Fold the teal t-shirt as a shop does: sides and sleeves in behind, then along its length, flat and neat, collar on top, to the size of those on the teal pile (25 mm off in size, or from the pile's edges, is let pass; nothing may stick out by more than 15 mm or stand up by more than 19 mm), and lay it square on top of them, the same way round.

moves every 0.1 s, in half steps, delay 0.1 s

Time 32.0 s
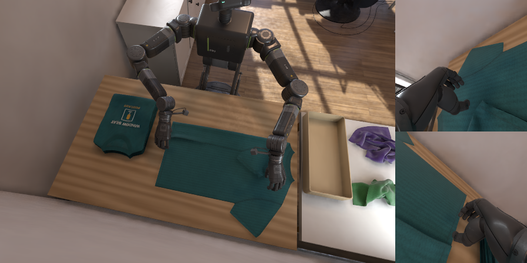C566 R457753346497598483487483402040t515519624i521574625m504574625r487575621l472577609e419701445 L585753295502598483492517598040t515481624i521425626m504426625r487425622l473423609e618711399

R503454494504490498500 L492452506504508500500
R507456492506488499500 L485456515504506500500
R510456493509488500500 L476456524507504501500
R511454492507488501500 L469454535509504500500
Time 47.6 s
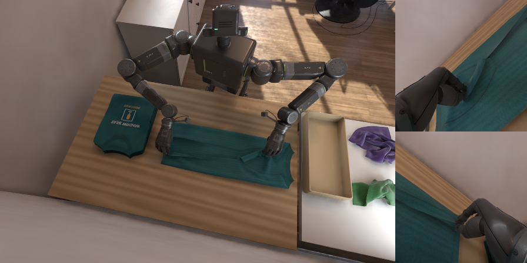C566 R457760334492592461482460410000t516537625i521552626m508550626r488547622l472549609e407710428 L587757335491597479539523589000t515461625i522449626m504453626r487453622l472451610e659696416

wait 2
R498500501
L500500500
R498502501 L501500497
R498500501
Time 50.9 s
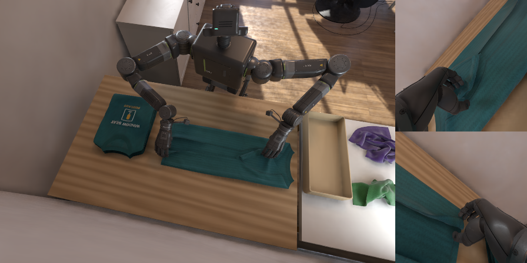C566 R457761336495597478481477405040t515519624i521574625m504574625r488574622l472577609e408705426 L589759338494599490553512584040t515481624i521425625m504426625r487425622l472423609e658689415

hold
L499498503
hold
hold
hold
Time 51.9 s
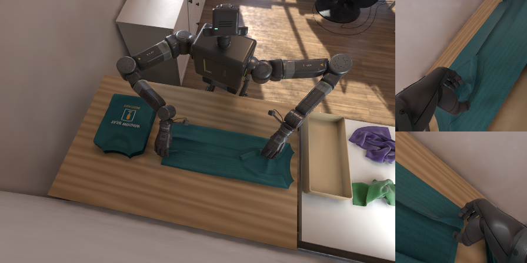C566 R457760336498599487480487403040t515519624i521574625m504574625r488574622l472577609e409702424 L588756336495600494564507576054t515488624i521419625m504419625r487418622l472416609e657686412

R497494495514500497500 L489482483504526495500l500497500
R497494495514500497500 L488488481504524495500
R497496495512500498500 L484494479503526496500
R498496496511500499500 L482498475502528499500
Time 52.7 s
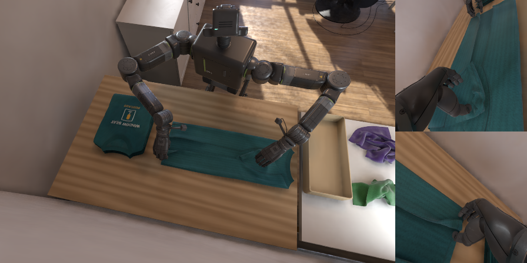C566 R457760334501600504480504402040t515519624i521574625m504574625r488574622l472577609e413699420 L582754327499600499588501547060t515491624i521416625m504415625r487415622l472413609e655694396

R499500498508500498500 L485504481499528498500
R498502501508500498500 L489504488501526497500
R499502503506500499500 L491510496500518500500
R497502504504500500500 L494516501500510500500
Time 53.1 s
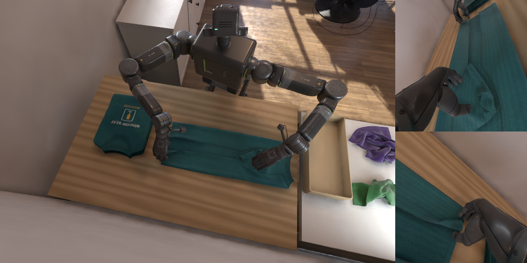C566 R456761334502599510480510402040t515519624i521574625m504574625r488574622l472577609e414698418 L579756322500600500596500528060t515491624i521416625m504415625r487415622l472413609e652698387

R499502507504500500500 L496522502499506498500
R499502507 L496522502499506498500
R502500508502500499500 L496518505500506500500
R501500511502500499500 L495510507
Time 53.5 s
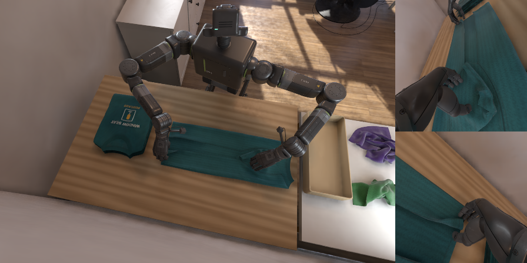C566 R456761335503599513480513403040t515519624i521574625m504574625r488574622l472577609e415699417 L578761322500600500597500523060t515491624i521416625m504415625r487415622l472413609e651700384

R501498515 L495502512500502500500
R503498519 L495498521
R502498521 L494496528
R502500526 L493496533
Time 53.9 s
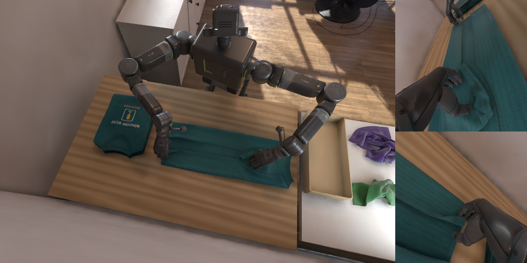C566 R457762338503599513481514403040t515519624i521574625m504574625r488574622l472577609e413698419 L577762326500600500598500522060t515491624i521416625m504415625r487415622l472413609e651699386

R502498526 L492498536
R505498527 L493498538
R504498525 L494498535
R503498523 L495498534
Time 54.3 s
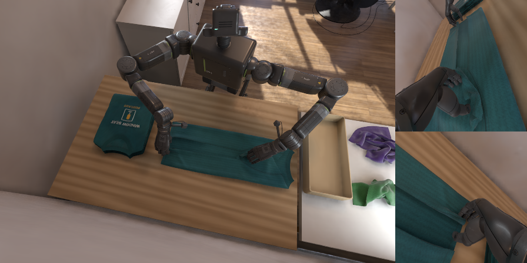C566 R458762343503599513480513403040t515519624i521574625m504574625r488574622l472577609e411698422 L576762333500600500598500522060t515491624i521416625m504415625r487415622l472413609e653697390

R503498523e495490507 L495498537
R504498525 L495498537
R504498525 L495498537
R503498523 L496498536
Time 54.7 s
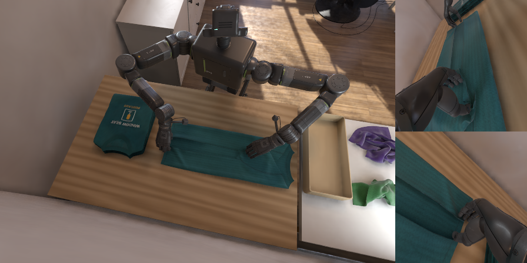C566 R459762348503599513480513403040t515519624i521574625m504574625r488574622l472577609e410697424 L575762340500600500598500522060t515491624i521416625m504415625r487415622l472413609e654695393

R503498523 L494498531
R502498521 L491496525
R501494520498506501500 L488492515500502500500
R502488517496510502500 L487488509
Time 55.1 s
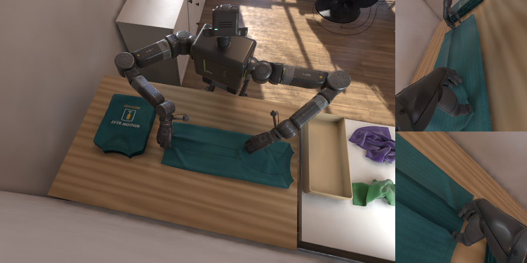C566 R460762352503599513480513403040t515519624i521574625m504574625r488574622l472577609e408697426 L574762346500600500598500522060t515491624i521416625m504415625r487415622l472413609e655693396

R500480513496514500500 L485476506500502500500
R499472514494516501500 L482464505500504500500
R497466515492518502500 L480458504500504500500
R496464518495520503500 L478458505500504500500
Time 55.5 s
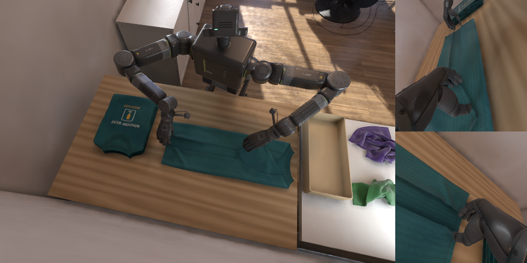C566 R460756355503600507468508406040t515519624i521574625m504574625r488574622l472577609e407694428 L570755347500600500598500519060t515491624i521416625m504415625r487415622l472413609e655694395

R496468518496526502500 L472462503500506500500
R499472519496532502500 L464466501500508500500
R499472519495534503500 L456470494500510500500
R498474522497532504500 L449470489500510500500
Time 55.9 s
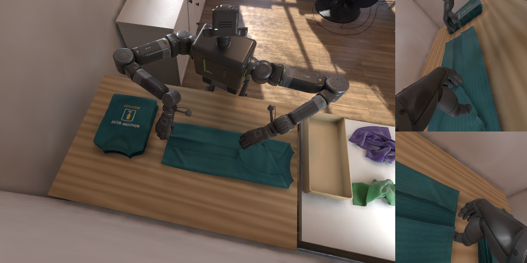C566 R459751358503600504450505414040t515519624i521574625m504574625r488574622l472577609e408692427 L564749347500600500599500515060t515491624i521416625m504415625r487415622l472413609e653696391

R498474522497532504500 L441470486500508500500
R499474523496534502500 L433470484500508500500
R498474526496534502500 L426470480498510501500e448532419
R498474526497532504500 L429472481498508501500e442524424
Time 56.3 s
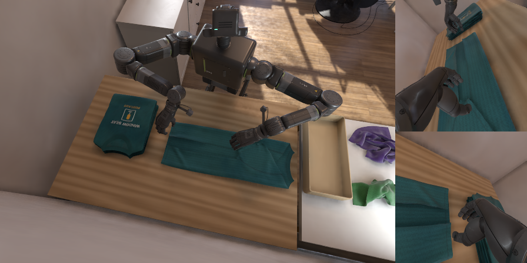C566 R459745363501600501430501429040t515519624i521574625m504574625r488574622l472577609e410688425 L551743343500600500600500508060t515491624i521416625m504415625r487415622l472413609e646703376

R498482517499520503500 L455482488500504500500e465512455
L483494498500502500500
L499496503
hold
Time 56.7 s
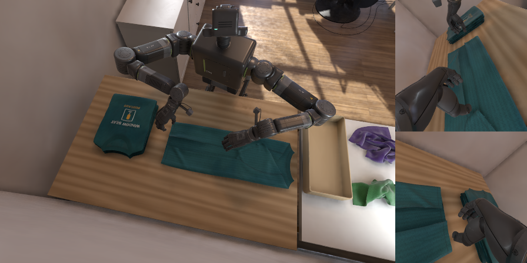C566 R459743365500600500422500438040t515519624i521574625m504574625r488574622l472577609e412686423 L543740340500600500600500505060t515491624i521416625m504415625r487415622l472413609e638706365

hold
hold
R500500504500502500500t500504500i500499500r500499500l500499500 L484498495500502500500t500493500i500506500m500506500r500505500l500506500
R503500505500506500500t500508499i500496500m500498500 L469498489500504500500t500489500i500511500m500511500r500511500l500511500
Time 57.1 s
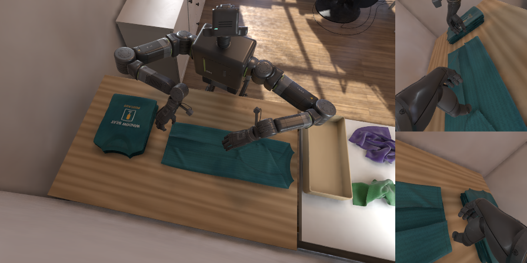C566 R459743365500600500422500438040t515519624i521574625m504574625r488574622l472577609e412686423 L543740340500600500600500504060t515491624i521416625m504415625r487415622l472413609e638706365

R504500507500508500500t500501500i500499500m500499500 L458498484500506500500i500505500m500502500r500506500l500506500
R504500507499510498500 L453498484500508500500t499500500m500501500r500501500l500500499
R503500510499510498500e508492494 L449498484498510501500t500498500i500502500m500504500r500503500l500502500
R504500512500510500500i500501500e511484492 L444498484498510501500t501490498i500507499m500505499
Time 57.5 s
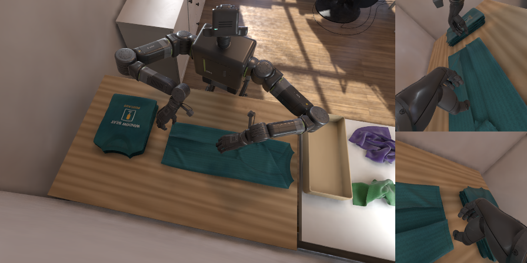C566 R460743366500600500418500443036t515522624i521573625m504573625r488574622l472576609e413686422 L534740336500600501600500499046t515483624i521423625m504421625r487422622l472421609e630709358

R506500511500510500500t500499500e513482491 L441496482500510500500t500499500i500501500m500502500r500502500
R506500508500512500500e513480491 L435496480500510500500t500497500i500502500m500502500r500501500
R505504509500514500500e516486487 L432498482498510501500t499503501i500499501
R505504509500514500500e514486488 L431498485498510501500m500501500e429504465
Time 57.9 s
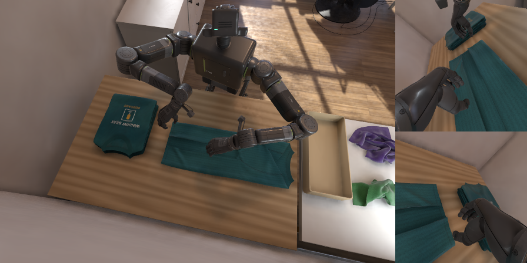C566 R461743368500600500413500450038t515520624i521573625m504573625r488574622l472576609e415682420 L520740332500600501600500491037t515478624i521427625m504426625r487425622l472424609e618712349

R505506509500514500500e516490487 L429498486500512500500
R506502508498514501500e515482490 L425494486498512501500t500501500
R507510510500514500500e516488487 L425500490498512501500
R507510510500516500500e516488487 L426498492498512501500
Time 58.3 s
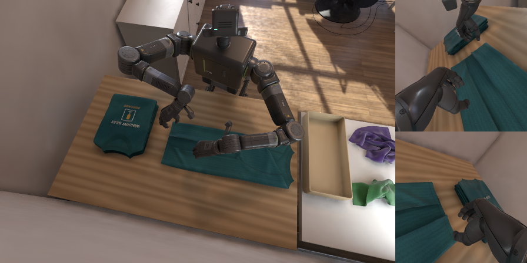C566 R462745369500600500409499460038t515520624i521573625m504573625r488574622l472576609e419679417 L505740328500600500599500483038t515479625i521427626m504426625r487426622l472424609e602712342

R506512508500516500500e516490487 L423500496500512500500
R506508506500514500500e516492487 L419498497498510501500
R506510508500514500500 L417506501498510501500
R506512508500514500500e515494490 L417516501500510500500
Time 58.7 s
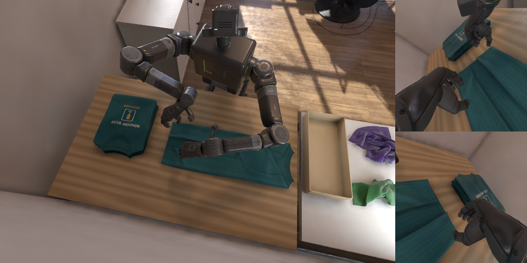C566 R464748370500600500405500470038t515520624i521573625m504573625r488574622l472576609e422677415 L488741327500600500597500474038t515480625i521427626m504426625r487426622l472424609e584712339

R506510506500514500500e519484490 L418514503498508501500
R506514508500512500500e516488487 L424522506498508501500
R506518506500510500500 L435528505500508500500
R505518502500508500500 L441526504498506501500
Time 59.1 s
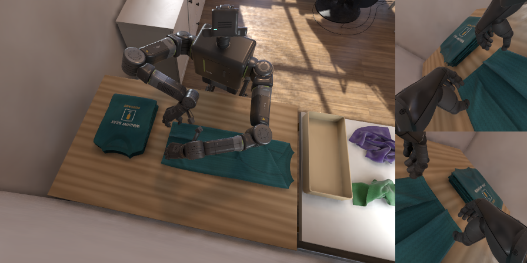C566 R465752371500600500402500481038t515520624i521573625m504573625r488574622l472576609e427675411 L469746327500600501594500467038t515480625i521427626m504426625r487426622l472424609e562713340

R505522504500506500500 L454530506498506501500
R505522504500506500500 L465528507498506501500
R505522504500506500500 L474532507
R506520503500506500500 L482536505
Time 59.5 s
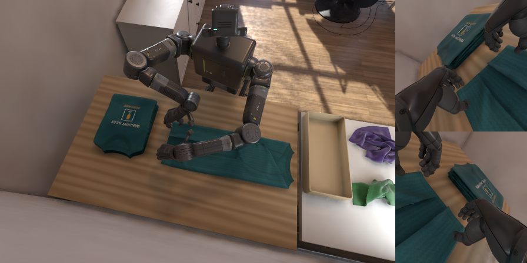C566 R466756372500600500401500485038t515520624i521573625m504573625r488574622l472576609e428678409 L461752328500600500593500464038t515480625i521427626m504426625r487426622l472424609e555715342

R505520502500506500500 L488538504
R503516501 L491536505
L495522503
R502502504
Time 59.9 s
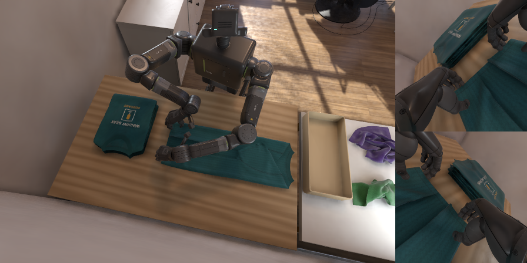C566 R466761372500600500401500488038t515520624i521573625m504573625r488574622l472576609e429681407 L458760329500600500593500464038t515480625i521427626m504426625r487426622l472424609e552719343

hold
hold
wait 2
L502498504
R503496501
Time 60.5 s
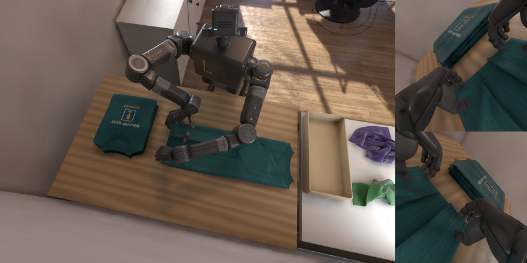C566 R467761372500600500401500488038t515520624i521573625m504573625r488574622l472576609e429681407 L458760329500600500593500464038t515480625i521427626m504426625r487426622l472424609e552720344

hold
hold
hold
R501504502 L503502501
R501510502 L503508501
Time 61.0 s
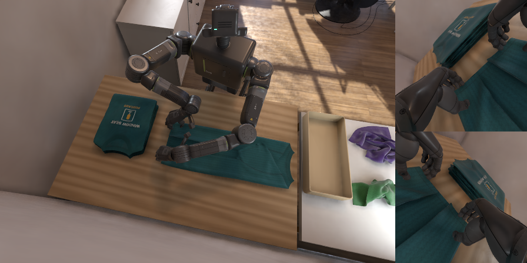C566 R467761372500600500401500488038t515520624i521573625m504573625r488574622l472576609e429681407 L458761329500600500593500464038t515480625i521427626m504426625r487426622l472424609e552720344

R501512502 L501512502
R501510502 L501510502
R501510502 L501510502
R501510502 L501508502
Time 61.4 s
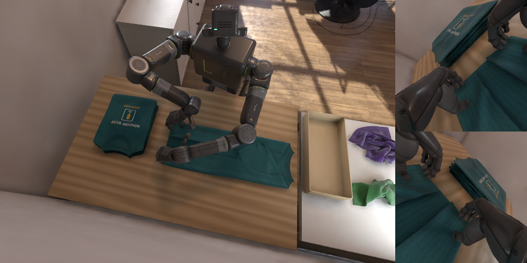C566 R467763372500600500401500488038t515520624i521573625m504573625r488574622l472576609e429683406 L458763329500600500593500464038t515480625i521427626m504426625r487426622l472424609e552721344

L501506502
R501506502
hold
Lm499500501
